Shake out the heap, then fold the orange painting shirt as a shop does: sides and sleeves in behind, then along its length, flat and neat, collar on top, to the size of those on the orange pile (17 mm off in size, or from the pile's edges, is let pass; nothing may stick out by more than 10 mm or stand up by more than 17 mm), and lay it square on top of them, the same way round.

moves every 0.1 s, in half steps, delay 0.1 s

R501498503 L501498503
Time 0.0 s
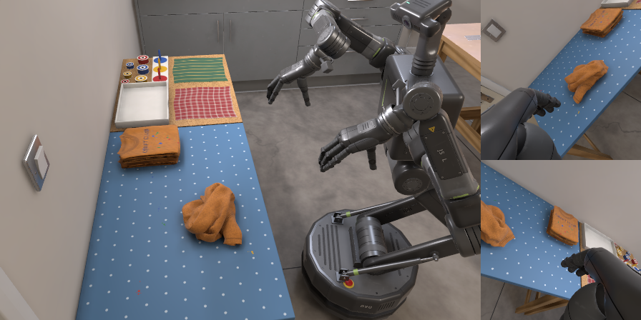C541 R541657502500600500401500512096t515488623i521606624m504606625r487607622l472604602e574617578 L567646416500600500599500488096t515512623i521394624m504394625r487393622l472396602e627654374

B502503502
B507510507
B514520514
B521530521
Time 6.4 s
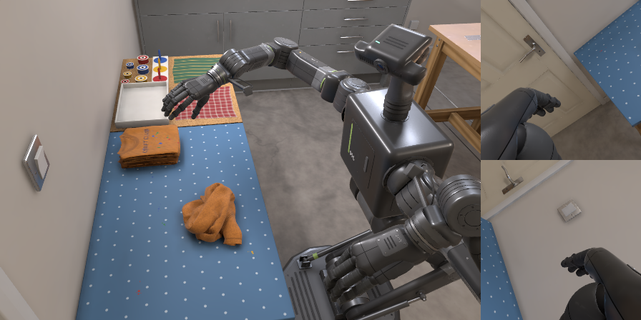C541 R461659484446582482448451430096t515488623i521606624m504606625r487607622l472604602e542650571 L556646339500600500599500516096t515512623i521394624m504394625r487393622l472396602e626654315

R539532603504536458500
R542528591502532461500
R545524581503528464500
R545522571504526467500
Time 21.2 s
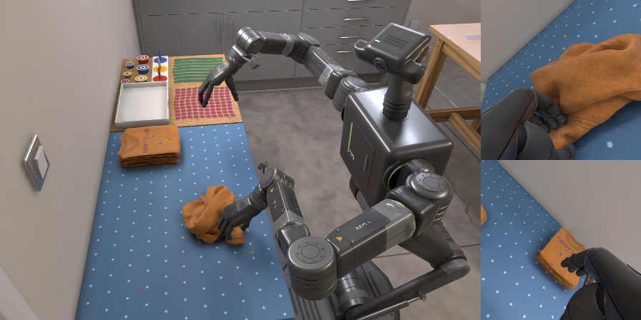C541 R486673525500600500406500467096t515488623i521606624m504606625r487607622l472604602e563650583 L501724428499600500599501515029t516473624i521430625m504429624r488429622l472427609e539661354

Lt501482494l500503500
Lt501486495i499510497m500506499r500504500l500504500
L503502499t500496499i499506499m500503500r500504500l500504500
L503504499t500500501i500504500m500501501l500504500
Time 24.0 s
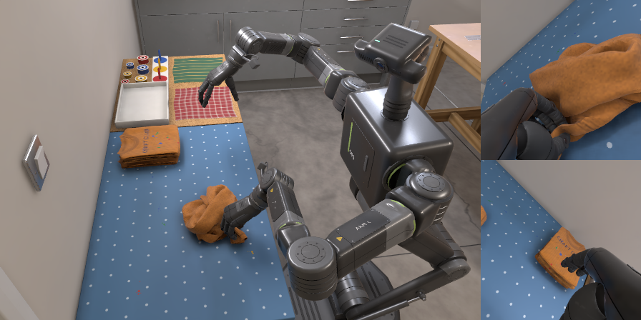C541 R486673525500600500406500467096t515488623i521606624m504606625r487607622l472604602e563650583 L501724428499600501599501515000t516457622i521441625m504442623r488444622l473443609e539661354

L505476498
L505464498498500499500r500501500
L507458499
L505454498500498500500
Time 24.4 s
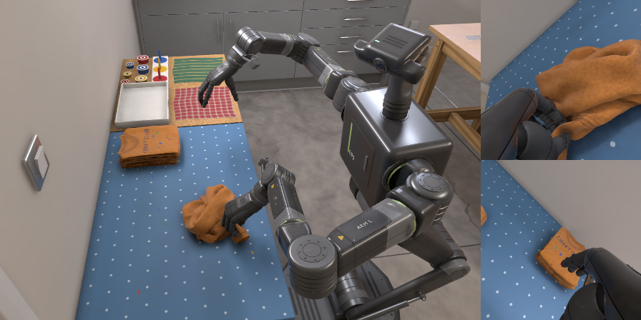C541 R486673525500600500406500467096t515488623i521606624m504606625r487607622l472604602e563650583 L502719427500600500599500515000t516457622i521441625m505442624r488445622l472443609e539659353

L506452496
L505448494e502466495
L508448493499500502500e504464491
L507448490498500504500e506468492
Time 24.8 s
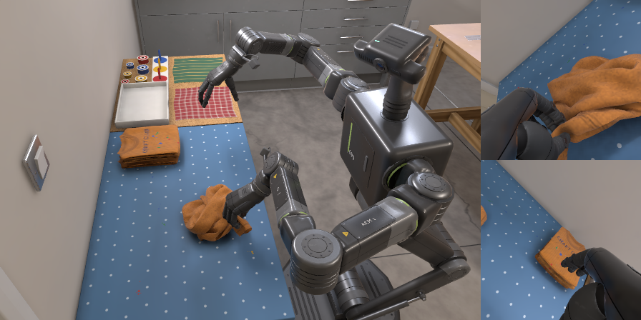C541 R486673525500600500406500467096t515488623i521606624m504606625r487607622l472604602e563650583 L503709427500600500599500516000t516457622i521441625m505442624r488446622l473443609e539654352

L508448488499500506500e509472491
L509448484499500508500i499519493
L508450482498500510500
L508454482497500512500
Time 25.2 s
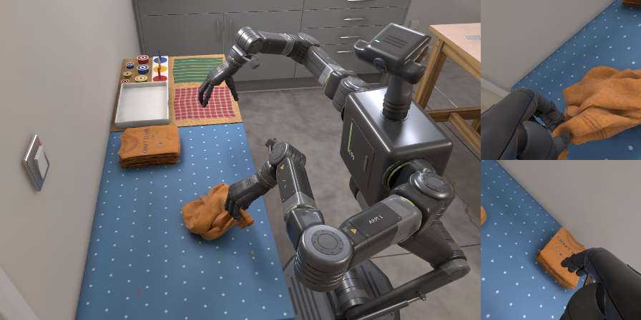C541 R486673525500600500406500467096t515488623i521606624m504606625r487607622l472604602e563650583 L504698424495600499599506516000t516457622i520441625m505442624r488446622l473443609e541647350

L508456482498500514500t503474487m500506498
L508458482498500514500l500501500
L508464482499500513500r500501500
L507468484500500511500t504474486i500520492m500507497
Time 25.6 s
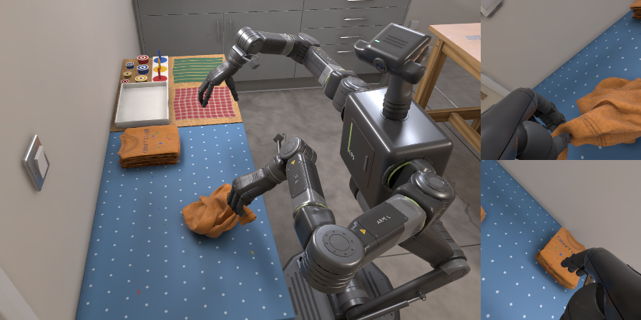C541 R486673525500600500406500467096t515488623i521606624m504606625r487607622l472604602e563650583 L505689421485599497598515516000t516456622i520441626m504442624r488446622l472444609e544643347

L506476487499500508500l500501500
Le504488495
Lt503474486i496519492r500501500
hold
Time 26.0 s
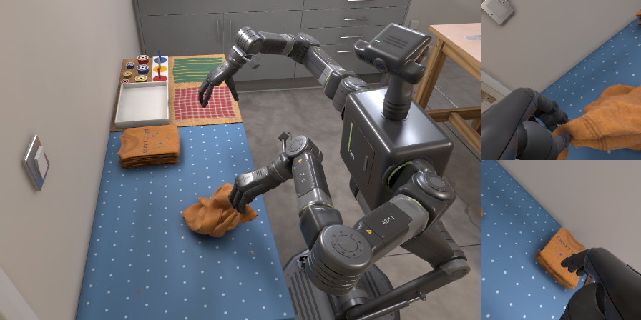C541 R486673525500600500406500467096t515488623i521606624m504606625r487607622l472604602e563650583 L505686419480598496597520515000t517456622i525442626m504443624r488447622l472445609e546641345

Lt503474486
hold
hold
L498484495499500506500
L494468493500500511500
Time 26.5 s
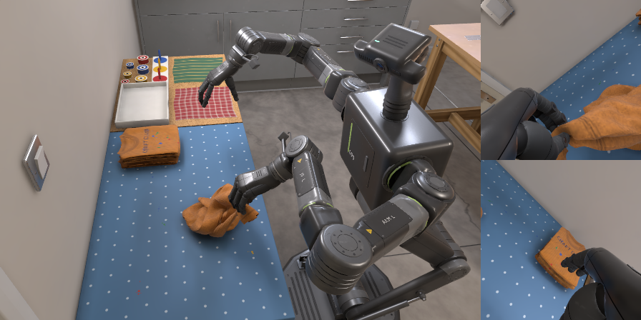C541 R486673525500600500406500467096t515488623i521606624m504606625r487607622l472604602e563650583 L505686419480598496597520515000t515456622i522441626m504443624r488447622l472445609e546640345

L491454490499500513500
L490448489498500514500
L488444488497500516500
L488440488498500519500e515472491
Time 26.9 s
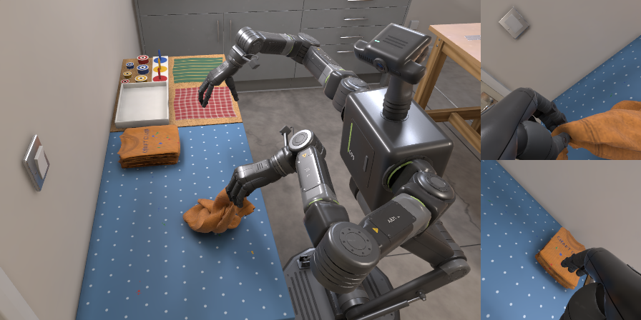C541 R486673525500600500406500467096t515488623i521606624m504606625r487607622l472604602e563650583 L503676417470595495594530515000t515456622i522441626m504443624r488447622l472445609e548637344

L486436487497500521500e516470494
L486436487497500521500e514478493
L486438487498500519500e515480491
L486440487498500519500e513482495
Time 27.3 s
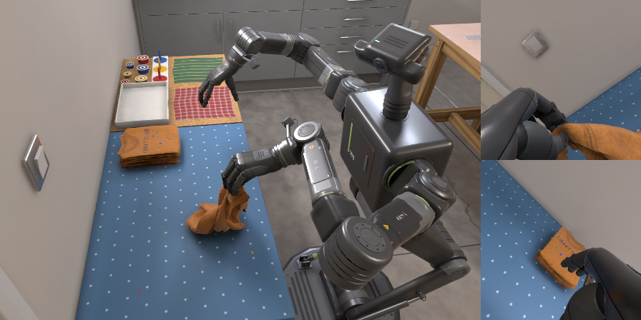C541 R486673525500600500406500467096t515488623i521606624m504606625r487607622l472604602e563650583 L499663414457590493589543514000t515455622i522441626m504443624r488447622l472445609e551632342

L487442490498500519500e512480497
L489448491497500516500
L491454491498500514500
L493462490499500513500
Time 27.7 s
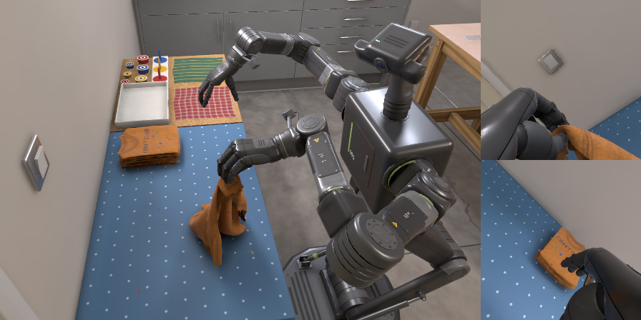C541 R486673525500600500406500467096t515488623i521606624m504606625r487607622l472604602e563650583 L495651413446584491583554513000t515455622i522441626m504442624r488447622l472445609e554628341

L497478492
L500490496
hold
hold
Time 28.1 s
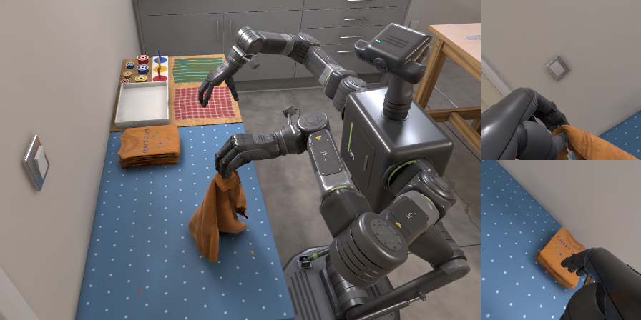C541 R486673525500600500406500467096t515488623i521606624m504606625r487607622l472604602e563650583 L494647412443582491581558513000t515455622i522441626m504442624r488447622l472445609e555627341

hold
hold
R502498495
R506504483500498500500t500503501i500499500m500499500r500498500l500499501
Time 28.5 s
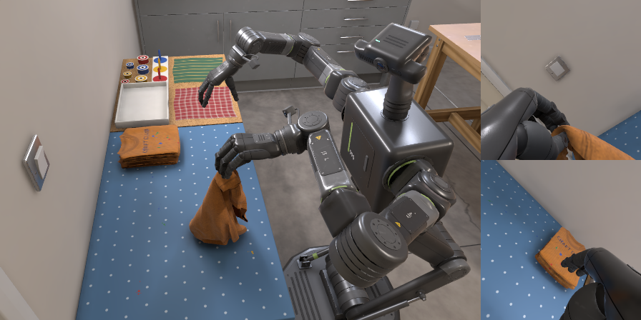C541 R486673525500600500406500467096t515488623i521606624m504606625r487607622l472604602e563650583 L494647412443582491581558513000t515455622i522441626m504442624r488447622l472445609e555627341

R508512468500496500500t500510503i500495502m500497501r500495500l500497502
R507520455500494500500t500504501i500496501m500495500r500496500
R508524447500492500500t500509502i500492502m500496500r500494500l500496502
R511526441500492500500t500499499i500498500m500500499r500498500l500499500
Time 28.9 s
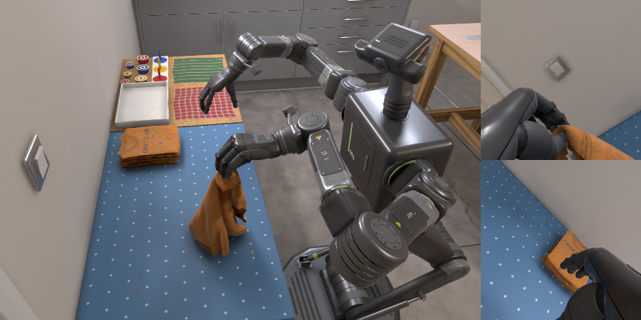C541 R487676518500600500407500464093t515494625i521601626m504603626r488602622l472602604e561650582 L494647412443582491581558513000t515455622i522441626m504442624r488447622l472445609e555627341

R513528438500492500500t500503500i500496500m500496500r500495500l500497501
R512528433500492500500t500501499i500498499m500495500r500495500l500500501
R511530431500490500500t500503499i500497499m500492500l500495503
R512532429500490500500t500503500i500496500r500495500l501496502
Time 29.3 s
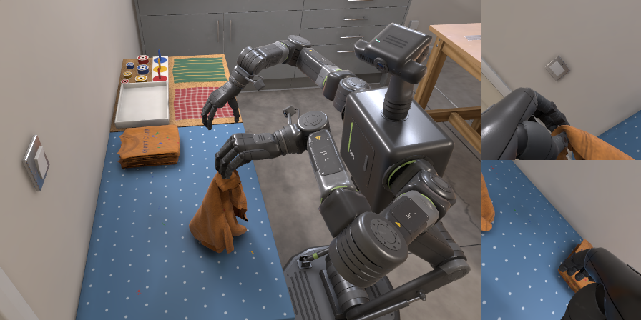C541 R489683504500600500409500459084t515498625i521596626m504598625r488596622l472600605e555651579 L494647412443582491581558513000t515455622i522441626m504442624r488447622l472445609e555627341

R512532429500490500500t500505500i500495500m500495500r500495500l501492504
R515532428500490500500t500506500i500494500m500495500r500495500l500496502e457498474
R514532430500492500500i500495500m500495500r500495500l500495502
R512530433499492502500t500504500i500495500m500495500r500495500l500495501
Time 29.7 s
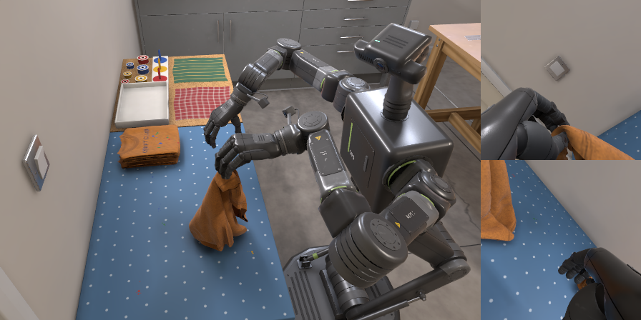C541 R491690490500600500412501452072t515503624i521590625m504591625r488591622l472592608e546652574 L494648412443582491581558513000t515455622i522441626m504442624r488447622l472445609e555627341

R512528435499492502500t500505500i500494500m500495500r500495500l500495501
R511526441500492500500t500505500i500495500m500495500r500495500l500496500
R510524448500492500500t500504500i500495500m500495500r500495500l500496500
R510522454500494500500t500504500i500495500m500495500r500495500l500496500
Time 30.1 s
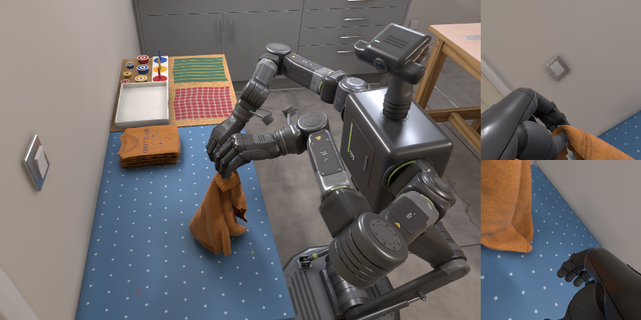C541 R493696478500600500415500447062t515508624i521584625m504586625r488585622l472586609e536653566 L494648412443582491581558513000t515455622i522441626m504442624r488447622l472445609e555627341

R509516460500494500500t500505500m500495500
R506508476t500503500i500499500m500499500
Rt500513499i500493500m500497500
Rt500501500i500499500m500499500
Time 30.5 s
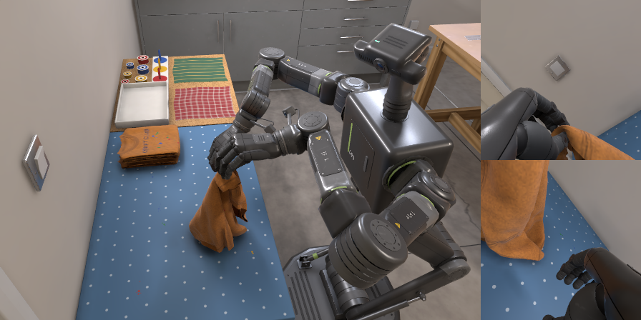C541 R495700470500600501417501444052t515513624i521580625m504581625r488581622l472582609e531655561 L494648412443582491581558513000t515455622i522441626m504442624r488447622l472445609e555627341

Rt500511499i500494500m500495500
Rt500495500i500503500m500499500
hold
Rm500502500
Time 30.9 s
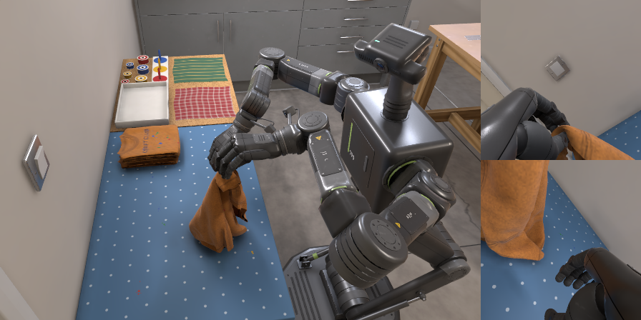C541 R495700470500600500417500444043t515519624i521576625m504578625r488580622l472582609e531655561 L494647412443582491581558513000t515455622i522441626m504442624r488447622l472445609e555627341

R503496499
hold
hold
hold
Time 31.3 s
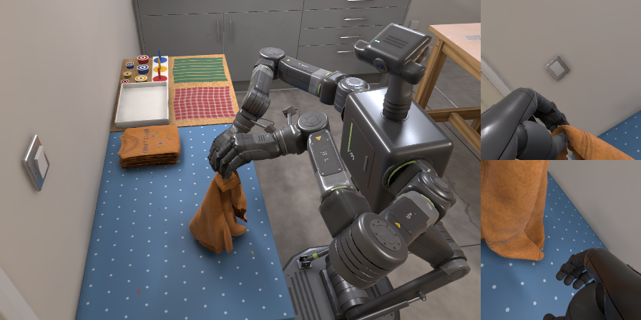C541 R495700470500600500417500444050t515514624i521579625m504580625r488580622l472582609e531655561 L494648412443582491581558513000t515455622i522441626m504442624r488447622l472445609e555627341

hold
hold
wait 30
R501492503495506502500 L500488500501500503500
R501484507490510502500 L497478501499498506500
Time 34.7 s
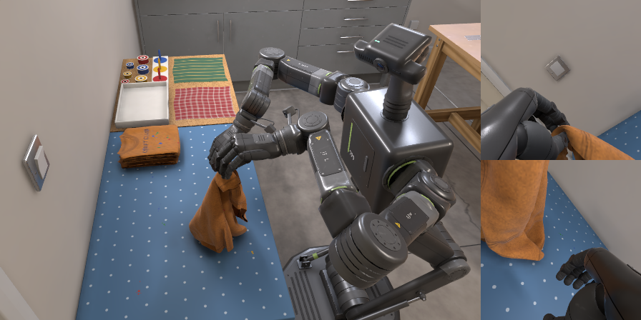C541 R495700470500600500417500444050t515514624i521579625m504580625r488580622l472582609e531655561 L494648412443582491581558513000t515455622i522441626m504442624r488447622l472445609e555627341

R500480509490514502500 L495472502499496508500
R500480511488516503500 L495470502498496510500
R498478510486518502500 L492468503498496510500
R500478511486518502500 L490466502498496510500e498482514
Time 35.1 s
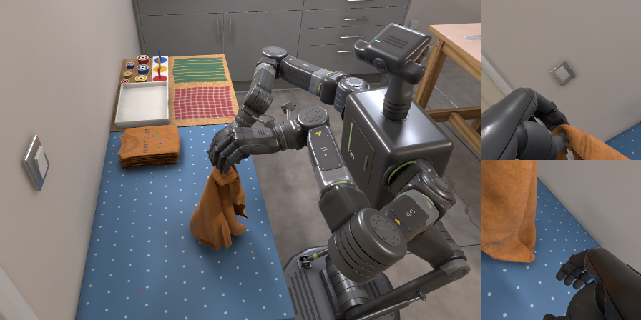C541 R494696471498600493412495453050t515514624i521579625m504580625r488580622l472582609e534655564 L492643412439579489577562514000t515455622i522441626m504442624r488447622l472445609e554625342

R500478511483520503500 L490464502500494511500e498480514
R497476512481520503500 L490460502499494513500e499480513
R497474512481520503500 L488460501497494512500
R498476510479520502500 L487460501497494512500
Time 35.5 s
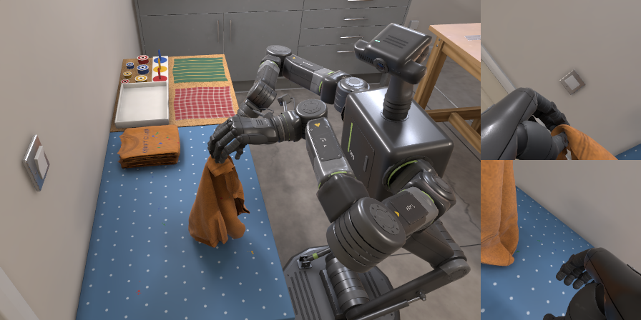C541 R493692473495598481406488467050t515514624i521579625m504580625r488580622l472582609e538655568 L490635412434573486572568516000t515455622i522441626m504442624r488447622l472445609e554621345

R497476507478522501500 L484460502497492512500
R496476505478522501500 L484458502497492512500
R496476505478520501500 L484458502497492512500
R497478503476518500500t500499500i500501500m500501500l500501500 L484458502497492512500
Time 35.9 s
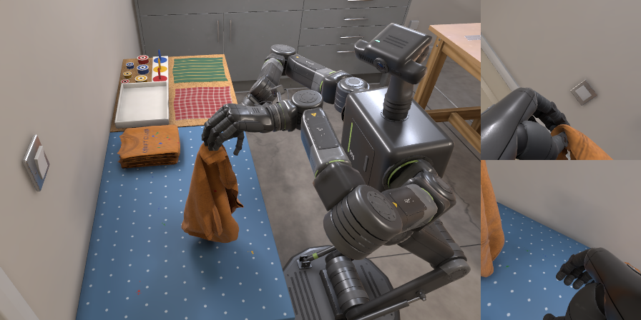C541 R492687475490594467403484484050t515514624i521579625m504580625r488580622l472582609e542656571 L486627413429568480565574518000t515455622i522441626m504442624r488447622l472445609e552618349

R497480501476518500500 L482458501496492514500
R496478500476518500500t500498500i500502500r500501500e513498510 L480458500496492514500e497482521
R494480499474518499500m500501500l500501500 L478458499497492512500e499480522
R493480501474518499500i500502500m500501500r500502500 L480460500497492512500e496482523
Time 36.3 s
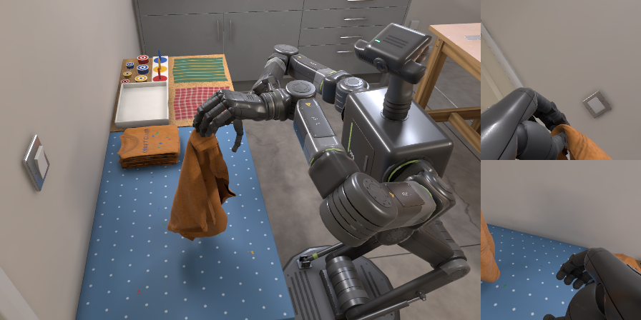C541 R490683475485587453402483500052t515513624i521580625m504580625r488580622l472583610e544657573 L481618413425561474557580519000t515455622i522441626m504442624r488447622l472445609e551615353

R494482499472516499500i500501500 L480460500497492512500
R492482499472516499500t500499500i500501500m500502500r500502500l500501500 L478460499498490510500
R493484497474514499500i500501500 L477464498496490509500
R491484496474514499500t500498500i500502500l500502500 L477466498496492509500
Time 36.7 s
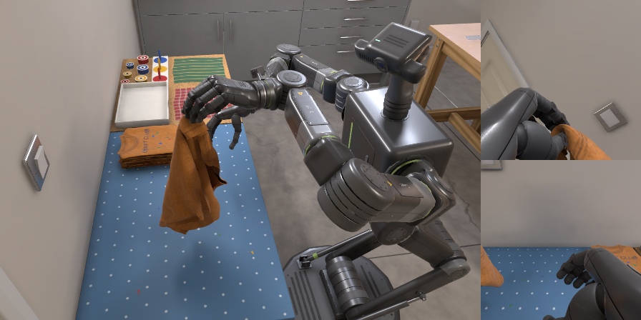C541 R488679474479576438402486516054t515512624i521581625m504581625r488582622l472584609e547657575 L476610413422554468550584521000t515455622i522441626m504442624r488447622l472445609e550612358

R491486496474514499500 L478466499496492509500
R492488494474512499500m500501500r500501500 L480468500496492509500
R492488494476510500500 L481470498496492509500
R492488494477510498500t500499500m500501500r500501500 L481472498497492507500e498488523
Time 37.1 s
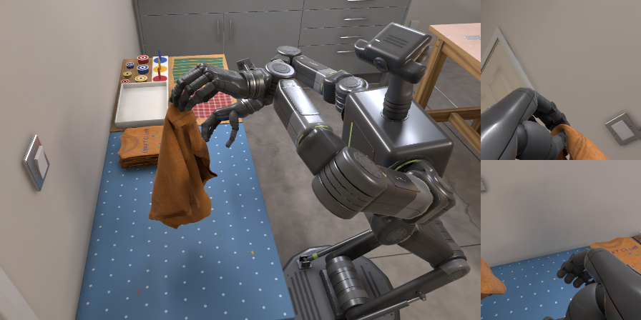C541 R485676473473563427404491528057t515511624i521583625m504583625r488583622l472586609e548659575 L470603413422548461544587521000t515455622i522441626m504442624r488447622l472445609e548610363

R492490494478508499500 L482474496498492505500
R493492492480508500500i500501500m500501500r500501500l500501500 L484476497498494505500
R494492493483506499500 L486478498499494506500
R496494494485506500500 L487482499498496505500
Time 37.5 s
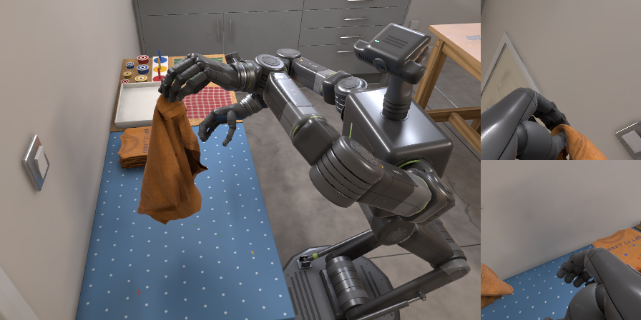C541 R483673472468551420406497535059t515510624i521583625m504584625r488584622l472586609e548662575 L466597412422544456539590521000t514455622i522441626m504442624r488447622l472445609e548608368

R498494495491504500500 L495490498498498504500
hold
L503498497
R503498499500500500500
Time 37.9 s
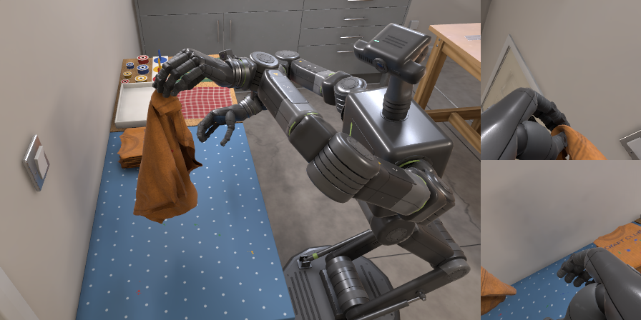C541 R482673471467545417407500537059t515510624i521584625m504584625r488585622l472587609e547663574 L464595413422542454536591521000t514455622i522441626m504442625r488447622l472445609e547608370

hold
hold
hold
hold
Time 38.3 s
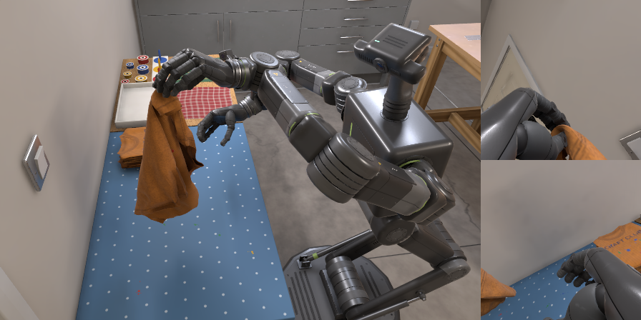C541 R482673471467545417407500537059t515510624i521584625m504584625r488585622l472587609e547663574 L464595412422542454536591521000t514455622i522441626m504442625r488447622l472445609e547608370

hold
hold
hold
hold
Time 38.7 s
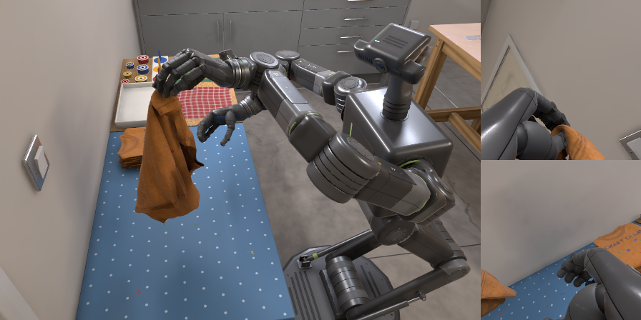C541 R482673471467545417407500537059t515510624i521584625m504584625r488585622l472587609e547663574 L464595412422542454536591521000t514455622i522441626m504442625r488447622l472445609e547608370

hold
hold
hold
hold
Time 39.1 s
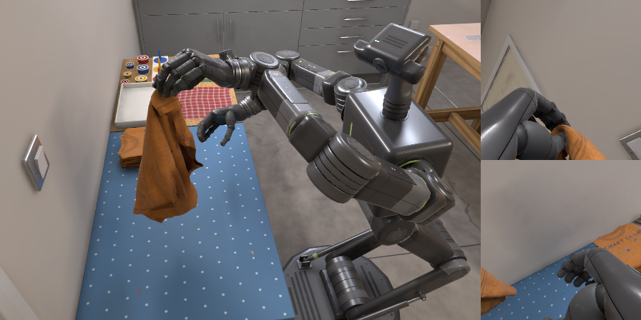C541 R482673471467545417407500537059t515510624i521584625m504584625r488585622l472587609e547663574 L464595412422542454536591521000t514455622i522441626m504442625r488447622l472445609e547608370

hold
hold
hold
hold
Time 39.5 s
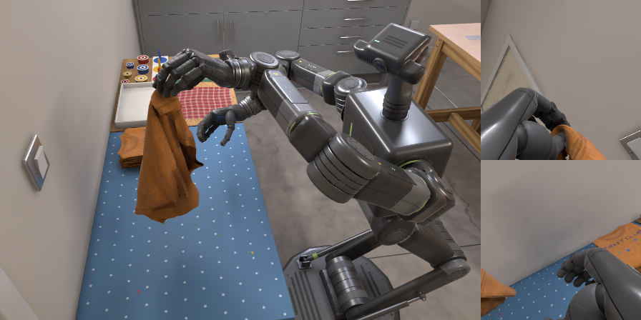C541 R482673471467545417407500537059t515510624i521584625m504584625r488585622l472587609e547663574 L464595412422542454536591521000t514455622i522441626m504442625r488447622l472445609e547608370

hold
hold
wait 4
R499488487500502500500
R497478472498506499500e463496475
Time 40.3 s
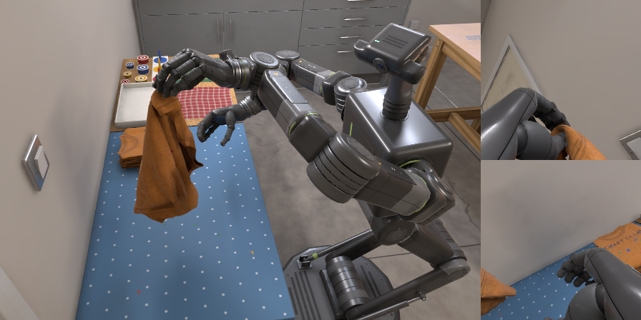C541 R482673471467545417407500537059t515510624i521584625m504584625r488585622l472587609e547663574 L464595412422542454536591521000t514455622i522441626m504442625r488447622l472445609e547608370

R496472461497510501500e449498462
R494472456499512502500e443500457
R493472451497512501500
R491474448497512503500
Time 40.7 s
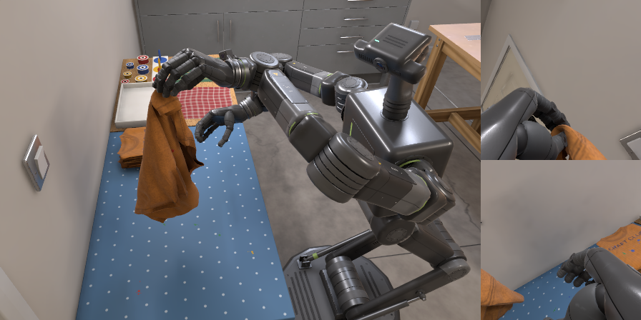C541 R480668465461544419410500543059t515510624i521584625m504584625r488585622l472587609e538663567 L464595412422542454536591521000t514455622i522441626m504442625r488447622l472445609e547608370

R490474445494514504500
R491478441494516504500
R492484439494516504500e444502420
R489490440494516504500t500501500r500498500l501498500e452500422
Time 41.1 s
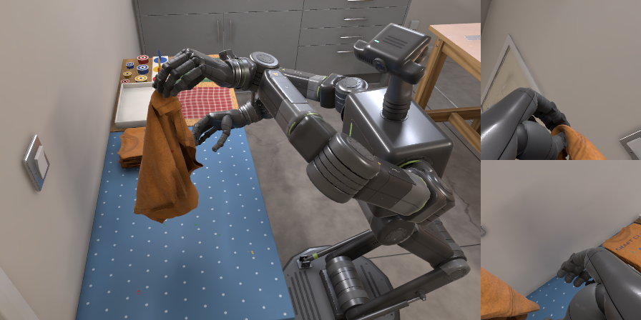C541 R478663453453541422415500552059t515510624i521584625m504584625r488585622l472587609e525664552 L464595412422542454536591521000t514455622i522441626m504442625r488447622l472445609e547608370

R489494442494514504500t500506500i500497500m500499500
R490498443495514506500t500503500i500498500m500498500
R491502448495514506500t500505500i500497500r500498500l500498500e473526422
R490502449492514507500t501512499i500493500m500496500r500497500l500497500e481540424
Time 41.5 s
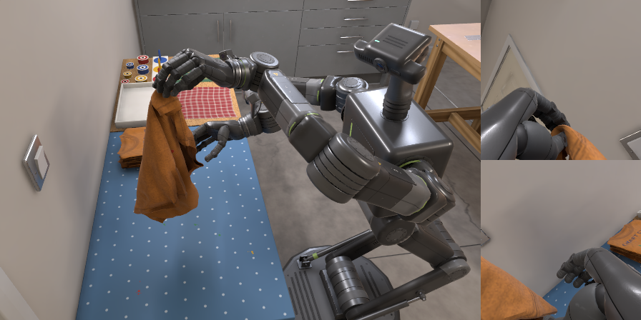C541 R474662441443536426421500561054t515513624i521582625m504584625r488583622l473585610e516665536 L464595412422542454536591522000t514455622i522441626m504442625r488447622l472445609e547608370

R492504459492512507500t500500501i500499500m500499500e490546434
R495504467493510506500t500507500i500496500m500497500e497542444
R497502481497506503500t499494500i500501500e499526467
Rt500496500
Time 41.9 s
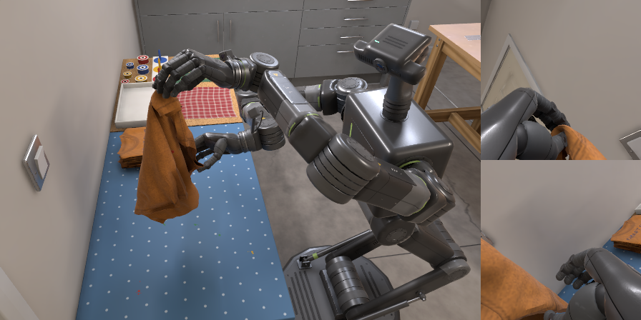C541 R472663432435529430426500568047t515518625i521579625m504581625r488580622l473582610e513674521 L464596412422542454536591522000t514455622i522441626m504442625r488447622l472445609e547608370

R503498499
Ri500501500
hold
hold
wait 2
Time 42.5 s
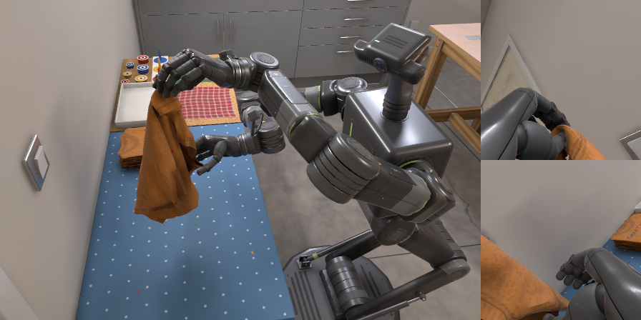C541 R472663431434529430427500568050t515514625i521579625m504579625r488580622l473582610e513675520 L464595412422542454536591522000t514455622i522441626m504442625r488447622l472445609e547608370

R502502495
R501506487
R499508482
R498508479e501520478
R496508480e504526477
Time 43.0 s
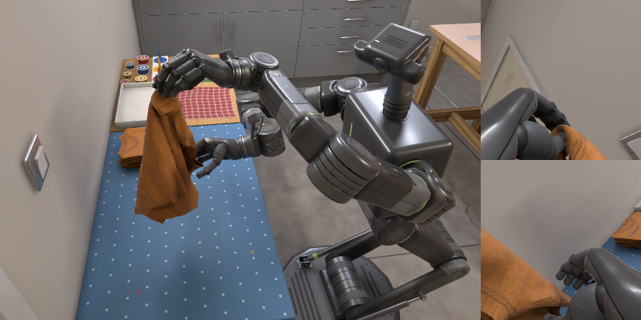C541 R472664429434529430427500568050t515514625i521579625m504579625r488580622l473582610e513676518 L464595412422542454536591522000t514455622i522441626m504442625r488447622l472445609e547608370

R490508483e505522480
R485504485
R485504485
R483502488
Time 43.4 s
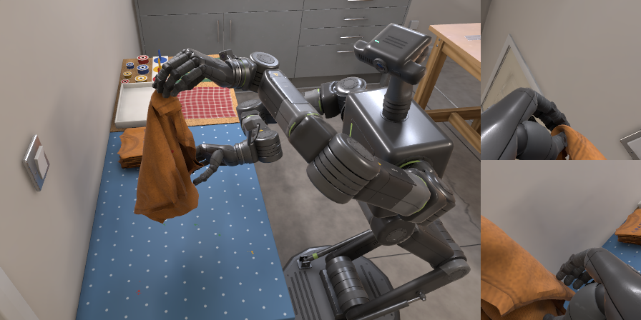C541 R469666425434529430427500568050t515514625i521579625m504579625r488580622l473582610e514680513 L464595412422542454536591522000t514455622i522441626m504442625r488447622l472445609e547608370

R486500492
R493498497
hold
R502498501
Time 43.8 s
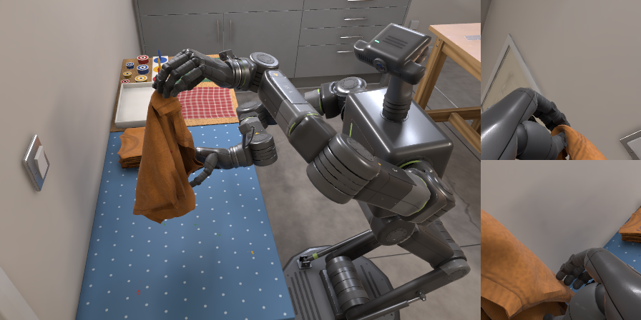C541 R466667423435529430427500568050t515514625i521579625m504579625r488580622l473582610e514680512 L464595412422542454536591522000t514455622i522441626m504442625r488447622l472445609e547608370

hold
hold
hold
hold
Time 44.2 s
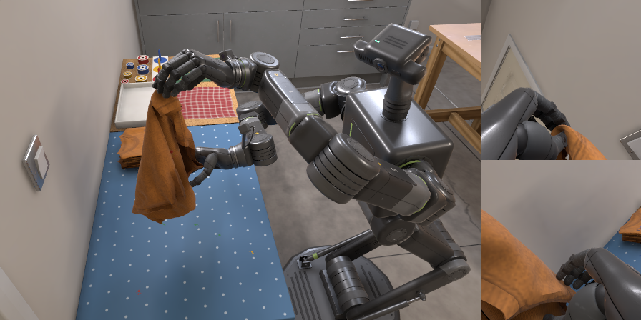C541 R466667423434529430427500568050t515514625i521579625m504579625r488580622l473582610e514680512 L464595412422542454536591522000t514455622i522441626m504442625r488447622l472445609e547608370

hold
hold
hold
hold
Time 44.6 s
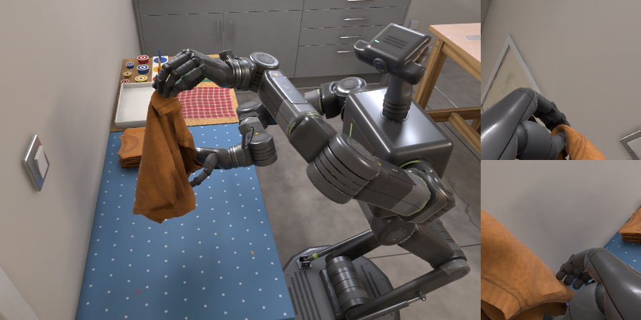C541 R466667423434529430427500568050t515514625i521579625m504579625r488580622l473582610e514680512 L464595412422542454536591522000t514455622i522441626m504442625r488447622l472445609e547608370

hold
Rt500502500i500499500r500495500l500496500
Rt501513498i500493499m500497499r500494500l500494500
R500496500t502526495i500487498m500493499
Rt502531491i500483497m500490498r500496500l500496500
Rt502526492i499485497m500490498r500495500l500495500
